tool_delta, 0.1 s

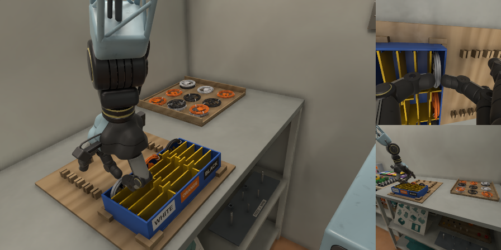R -169 393 469, -16 98 12, -79 -20 58, 8, tips 0 -17 158, 30 97 176, 0 14 160, -30 95 176. Base. Camera 1339, -3 49 87, 100 5 0

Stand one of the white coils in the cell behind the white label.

R500502492500500501502t500499500i500503499m500501500r500504498 B500500500
